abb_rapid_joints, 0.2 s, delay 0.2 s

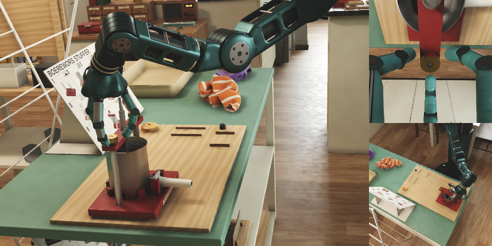R joints -57 61 54 -38 -98 -120, 457 461 211, 0 0 -100, -97 23 0, 49, tips 0 -33 153, 28 16 153, -28 16 153. Torso joints 641. Base. Camera -261 1348 629, 48 -81 -34, -87 -48 -8
MoveAbsJ [-57.2,61.4,53.6,-37.9,-97.5,-120.4], vmax, fine, tool0;
g_MoveTo 49.3;
Set_thumb [0.0,-33.3,152.7];
Set_index [28.4,16.4,152.7];
Set_middle [-28.4,16.4,152.5];
Set_torso [640.6];
Set_base [0.0,0.0,0.0];

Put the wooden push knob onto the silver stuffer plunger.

MoveAbsJ [-56.2,65.9,58.0,-38.6,-103.9,-126.7], vmax, fine, tool0;
g_MoveTo 69.4;
Set_thumb [0.0,-43.3,152.4];
Set_index [37.4,21.2,152.7];
Set_middle [-37.2,21.7,152.2];
Set_base [0.1,0.0,0.0];
